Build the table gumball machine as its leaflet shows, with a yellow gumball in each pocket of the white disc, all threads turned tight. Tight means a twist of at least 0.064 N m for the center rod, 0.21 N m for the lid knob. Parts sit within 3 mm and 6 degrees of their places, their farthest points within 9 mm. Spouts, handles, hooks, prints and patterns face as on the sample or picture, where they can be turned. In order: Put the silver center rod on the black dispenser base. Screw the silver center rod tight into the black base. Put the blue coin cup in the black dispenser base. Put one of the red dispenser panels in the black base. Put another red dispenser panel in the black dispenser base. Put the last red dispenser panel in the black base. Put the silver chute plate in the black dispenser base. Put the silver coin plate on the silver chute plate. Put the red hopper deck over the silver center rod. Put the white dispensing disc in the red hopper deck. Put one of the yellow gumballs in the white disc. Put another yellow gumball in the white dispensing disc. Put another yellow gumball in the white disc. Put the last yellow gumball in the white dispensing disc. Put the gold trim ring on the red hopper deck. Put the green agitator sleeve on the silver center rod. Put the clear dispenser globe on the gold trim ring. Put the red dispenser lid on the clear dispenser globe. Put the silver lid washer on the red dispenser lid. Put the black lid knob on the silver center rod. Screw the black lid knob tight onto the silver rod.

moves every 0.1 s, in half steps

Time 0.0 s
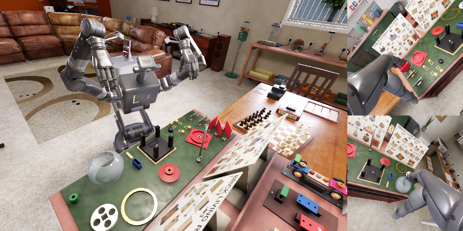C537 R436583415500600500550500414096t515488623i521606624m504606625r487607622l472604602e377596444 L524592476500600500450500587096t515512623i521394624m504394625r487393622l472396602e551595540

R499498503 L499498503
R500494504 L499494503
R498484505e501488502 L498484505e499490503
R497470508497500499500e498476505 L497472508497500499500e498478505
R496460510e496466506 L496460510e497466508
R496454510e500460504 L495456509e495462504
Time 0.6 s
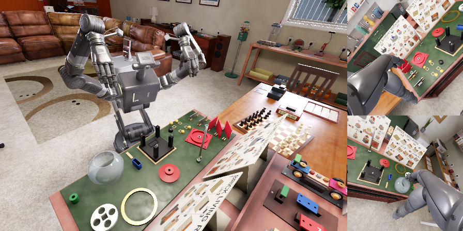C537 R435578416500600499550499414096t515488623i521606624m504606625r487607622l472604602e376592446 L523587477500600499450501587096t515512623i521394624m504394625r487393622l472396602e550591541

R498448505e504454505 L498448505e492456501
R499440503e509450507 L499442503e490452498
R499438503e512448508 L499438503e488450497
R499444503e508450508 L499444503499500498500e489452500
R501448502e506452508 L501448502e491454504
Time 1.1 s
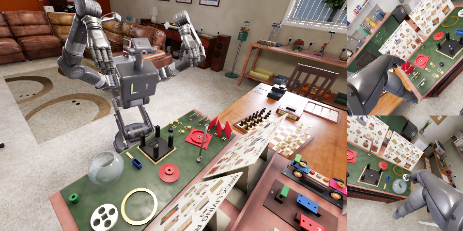C537 R435564417501600499550499414096t515488623i521606624m504606625r487607622l472604602e378579448 L523573477501600499450501587096t515512623i521394624m504394625r487393622l472396602e548579542

R500450500e503454507 L501452502e493456505
R501450502497500499500e502452510 L501450502e491454504
R501454502e499458509 L501454502e493458505
R501454502e504456509 L498454501e491458504
R500454500500500500500e506456508 L500456500e493460503
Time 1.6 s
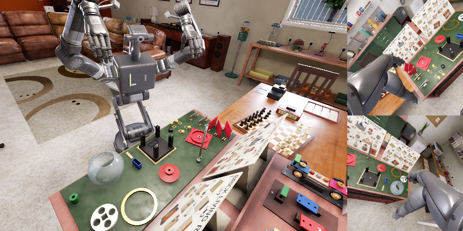C537 R435553417501600498550498414096t515488623i521606624m504606625r487607622l472604602e378568451 L523561477501600499450502587096t515512623i521394624m504394625r487393622l472396602e546568543

R501454502e507456510 L500454500e492458501
R501454502e504456509 L501454502e493458503
R501454502500500500500e504454509 L501452502e491458504
R500452500e507454510 L501452502e490458502
R500456500e508456510 L500456500e492460501
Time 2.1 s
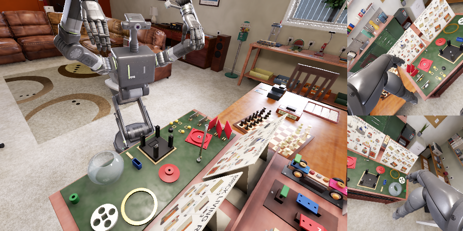C537 R435543416501600499550499414096t515488623i521606624m504606625r487607622l472604602e379556453 L523551477501600499450501587096t515512623i521394624m504394625r487393622l472396602e543557544

R500458500e508460508 L500460500501500502500e492462501
R500462500e505462507 L500462500e494464500
R501460502500500500500e507460506 L500458500e493464499
R501454502e509458507 L500454500e490462498
R501456502e509458507 L501456502e493462499
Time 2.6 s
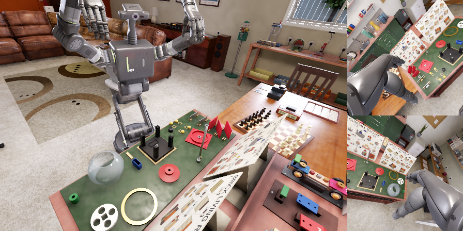C537 R435532416501600499550499414096t515488623i521606624m504606625r487607622l472604602e381546455 L523540476500600499450501587096t515512623i521394624m504394625r487393622l472396602e541548544

R500458500e509460507 L501458502e493464499
R500460500500500500500e509462505 L502460499e492466497
R502458499e511462506 L502458499e491466495
R502462499e510464504 L500464500e494468496
R501464502501500502500e512468502 L501466502502500499500e495468498
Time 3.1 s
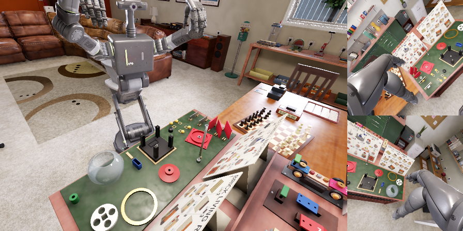C537 R436522415501600500550499414096t515488623i521606624m504606625r487607622l472604602e383537456 L524531476500600499450501587096t515512623i521394624m504394625r487393622l472396602e539540543

R501470502e506472498 L501470502e500468500
R501478502e502480495 L501476502e501474502
R500488500e501492497 L500488500
hold
hold
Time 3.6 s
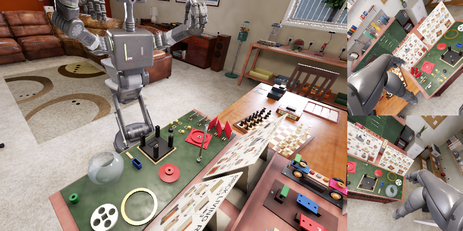C537 R436518415500600500550500414096t515488623i521606624m504606625r487607622l472604602e384533456 L524527475500600500450500587096t515512623i521394624m504394625r487393622l472396602e539535543

hold
hold
hold
B501499500
B504495503
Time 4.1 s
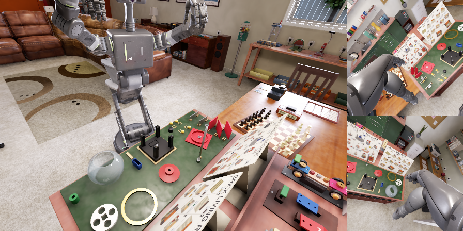C537 R436518415500600500550500414096t515488623i521606624m504606625r487607622l472604602e384533456 L524527476500600500450500587096t515512623i521394624m504394625r487393622l472396602e539535543

B509486508
B516477515
B523468520
B529460524
B533454527
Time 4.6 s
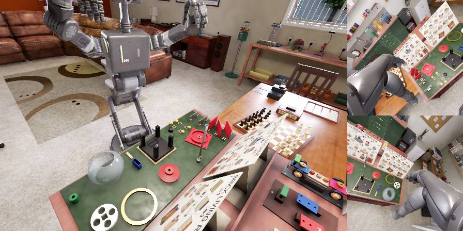C537 R437518401500600500555500417096t515488623i521606624m504606625r487607622l472604602e383533438 L522527467500600500445500584096t515512623i521394624m504394625r487393622l472396602e533535534

B536450530
B538448532
B540446534
B540446534
R500498500 B538448532
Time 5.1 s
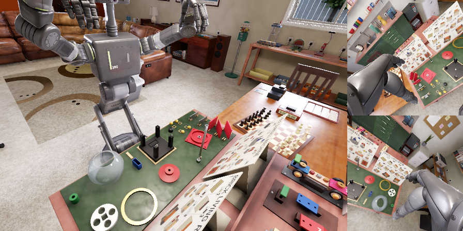C537 R443518370500600500565500424096t515488623i521606624m504606625r487607622l472604602e385533402 L519527446500600500435500576096t515512623i521394624m504394625r487393622l472396602e522535515

B535451530
B532456527
B527463523
B522470518
B515478513
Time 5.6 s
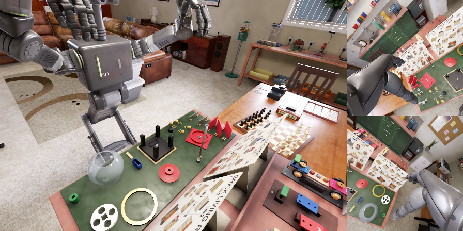C537 R450518346500600500572500430096t515488623i521606624m504606625r487607622l472604602e390533373 L519527429500600501428500570096t515512623i521394624m504394625r487393622l472396602e516535499

B508488508
hold
hold
hold
hold
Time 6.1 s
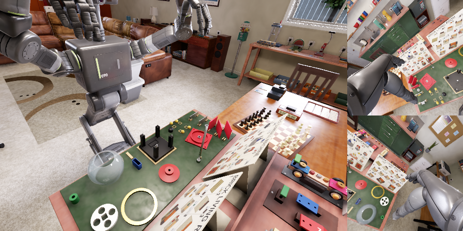C537 R452518345500600500573500431096t515488623i521606624m504606625r487607622l472604602e391533370 L519526428500600500427500569096t515512623i521394624m504394625r487393622l472396602e515535497

hold
hold
hold
hold
hold
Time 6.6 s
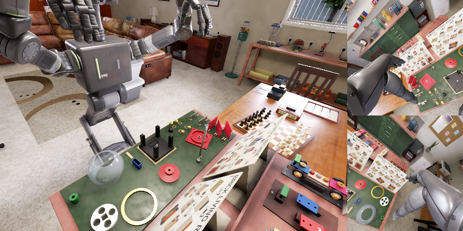C537 R452518344500600500573500431096t515488623i521606624m504606625r487607622l472604602e391533369 L519527427500600500427500569096t515512623i521394624m504394625r487393622l472396602e515535497

hold
hold
hold
R498496501499500498500
R498490501498500494500
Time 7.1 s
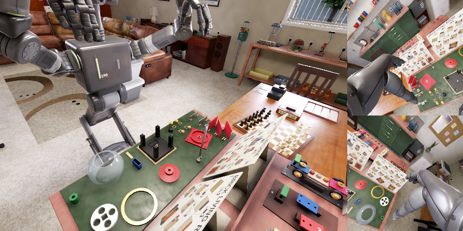C537 R452518344500600500573500431096t515488623i521606624m504606625r487607622l472604602e391533369 L519527427500600500427500569096t515512623i521394624m504394625r487393622l472396602e515535497

R496482500493500490500
R496476500491502484500e476498495
R494470496490502481500e467496494
R493464494486500478500e465498493
R495462489483500475500e464502491
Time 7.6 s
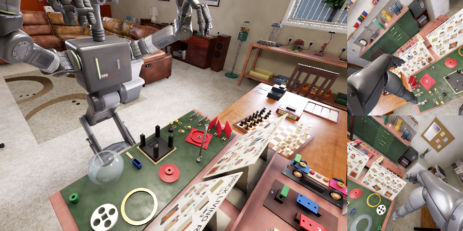C537 R452513343511599494571488431096t515488623i521606624m504606625r487607622l472604602e385533368 L519527428500600500427500569096t515512623i521394624m504394625r487393622l472396602e515535497

R498460486478500473500e463506490
R502458480475500471500e463508490
R503454475469500472500e467512488
R503452471464498472500e464516487
R502448469458498472500e464518487
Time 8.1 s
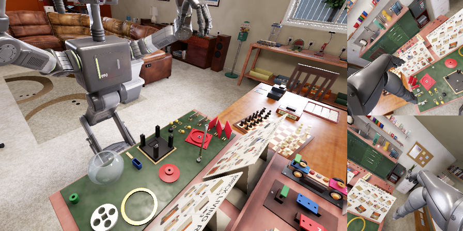C537 R453502336535589471564454439096t515488623i521606624m504606625r487607622l472604602e376535365 L519527427500600500428500569096t515512623i521394624m504394625r487393622l472396602e515535497

R499442468452498473500e462520488
R496438476447498472500e462524488
R493434483441496473500e460526487
R491434493438494476500e460524488
R489434505431496479500e459526489
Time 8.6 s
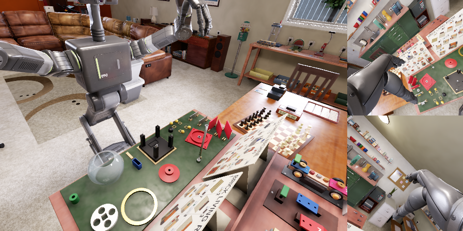C537 R453486329554557438551419470096t515488623i521606624m504606625r487607622l472604602e367540363 L519527427500600500427500569096t515512623i521394624m504394625r487393622l472396602e515535497

R488438514424498484500e461530490
R492446523412502492500e463532490
R499456533400506501500e466534491
R507468547389512510500e473530492
R513482562381520517500e475532493
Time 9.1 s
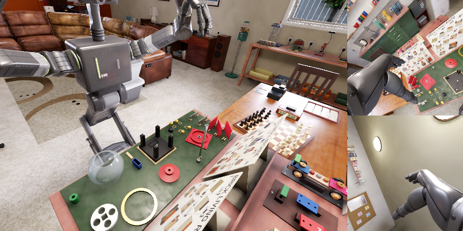C537 R452472333554495416548420535096t515488623i521606624m504606625r487607622l472604602e358547360 L519527427500600500427500569096t515512623i521394624m504394625r487393622l472396602e515535497

R522494578373526523500
R527506590364532527500
R530516598358538528500
R533530603351542524500
R536546606350544520500
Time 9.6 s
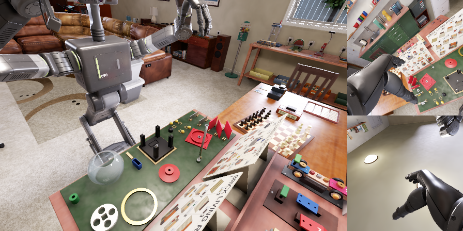C537 R458471356542422454574501567096t515488623i521606624m504606625r487607622l472604602e356553359 L519527427500600500427500569096t515512623i521394624m504394625r487393622l472396602e515535497

R538566601351540517500
R540588596352536515500e501510497
R540610585354528514500e499508498
R537626573357522515500e501510497
R532642556359516516500
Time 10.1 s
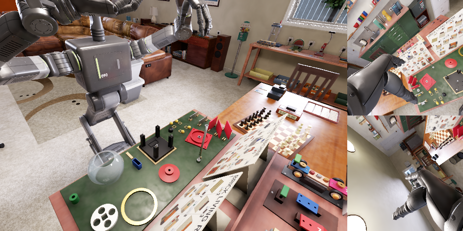C537 R467495381551428547582558499096t515488623i521606624m504606625r487607622l472604602e356556358 L519527427500600500427500569096t515512623i521394624m504394625r487393622l472396602e515535497

R526654537364510518500
R518658516370504520500
R508660499373498523500
R499654481381494526500e501512497
R489646468389490530500e501512497
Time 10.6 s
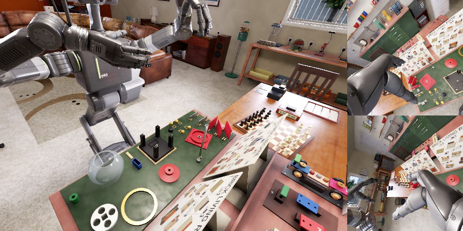C537 R472537385557515580573534441096t515488623i521606624m504606625r487607622l472604602e356559357 L519527427500600500427500569096t515512623i521394624m504394625r487393622l472396602e515535497

R481634454398488532500e501512497
R473618446407486533500e506510498
R467606442414486534500e504508498
R464592439424486536500e504506498
R462576440432486535500e504506498
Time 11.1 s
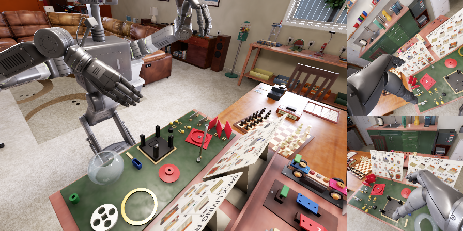C537 R464569370536581547576505435096t515488623i521606624m504606625r487607622l472604602e356562357 L519527427500600500427500569096t515512623i521394624m504394625r487393622l472396602e515535497

R461560443442486533500e502504499
R461548449450488532500e504506498
R463538455458490529500e502504499
R467530464465492526500e504506498
R472522469472494521500
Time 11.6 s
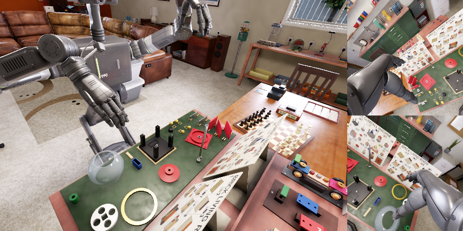C537 R455581356512598515581499442096t515488623i521606624m504606625r487607622l472604602e356564357 L519527427500600500427500569096t515512623i521394624m504394625r487393622l472396602e515535497

R477514477478494516500
R484508483484496513500
R490504491490498508500
hold
hold
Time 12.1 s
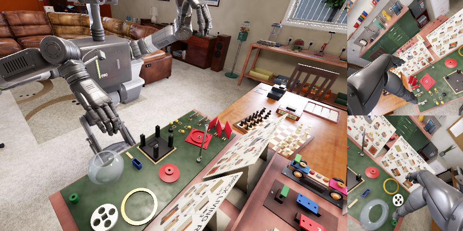C537 R450585351500600500583500445096t515488623i521606624m504606625r487607622l472604602e356564357 L519527427500600500427500569096t515512623i521394624m504394625r487393622l472396602e515535497

hold
hold
hold
R500494504
R499494507
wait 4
Lr500501500
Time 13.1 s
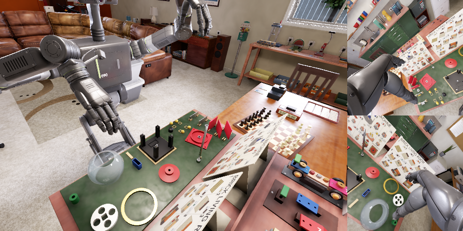C537 R450585351500600500583500445096t515488623i521606624m504606625r487607622l472604602e356563357 L519527427500600500427500569096t515512623i521394624m504394625r487393622l472396602e515535497

Li501500500m501500500r500518501l500505503
Li502500500r501547490l503533506
Li502500500m502500500r502562461l507560489
Lr502542450l507556459
Lr501516459l502527455
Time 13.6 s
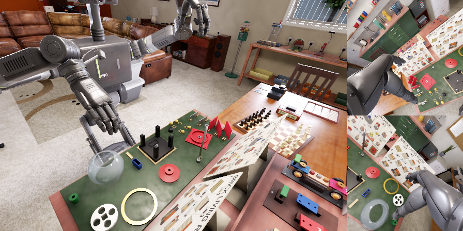C537 R450585351500600500583500445096t515488623i521606624m504606625r487607622l472604602e356563357 L519527427500600500427500569096t515512623i523395624m506394625r489458586l478457590e515535497

Ll501505474
hold
Lt500498501i500505501m500502500r501500498l501500495
R496502502502500499500 L502506499t500493501i500511501m500508500
R491508504505500496500 L505516491t500489501i501514501m500512500r500500499l500499497e503504503
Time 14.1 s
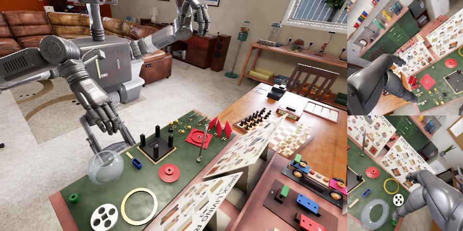C537 R450585351500600501583500445096t515488623i521606624m504606625r487607622l472604602e356564357 L519527427500600500428500569095t515509624i523401625m506397625r490460567l479462560e515535497

R481516506510502492500 L509532481497500499500t500488501i501512500m500512500e507506512
R473526507515502489500 L514544472t500488500i500511500m500512500e508504518
R463536509520504485500 L518564460497502497500t500488500i500511500m500512500e510508524
R456544510525504481500 L525578451495502498500t500488500i500511500m500512500e514520512
R451552512528506479500 L528590443495502498500t500488500i500512500m500512500
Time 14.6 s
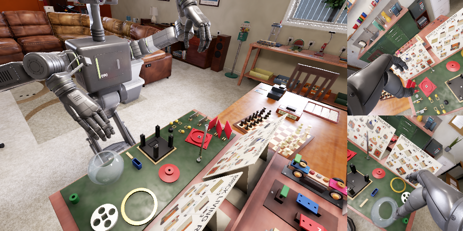C537 R442593353512598516582499442096t515488623i521606624m504606625r487607622l472604602e343569359 L524542417502600498428503569052t515488625i524422626m506419625r490460566l478461560e517537500

R446556512530506479500 L529594440495500498500t500490500i500505500m500512500
R447558514530506479500 L530596437494500496500t500491500i500505500m500505500
R449554513530506479500 L531596439494500496500t500497500i500503500m500504500
R457544512525504481500 L529594440494502496500t500497500m500502500
R464536508520504485500 L531596439495502498500t500496499i500503499m500503499
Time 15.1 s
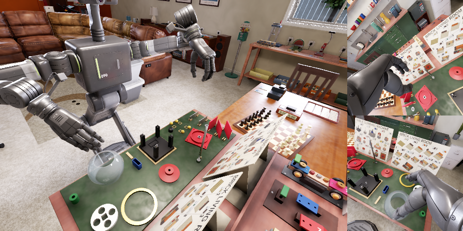C537 R432605356528589536579500439096t515488623i521606624m504606625r487607622l472604602e323575369 L531564403504600495429507570035t515479625i524429626m506428625r490460566l478461560e521550494

R477526507513502490500 L531594439495502498500t500499500i500501500m500501500
R485518506510502493500 L532596441494500496500t500499500
L529594440494500496500i500499500
R497502503 L530594442494500496500
R499498503500500500500 L526588448495502498500
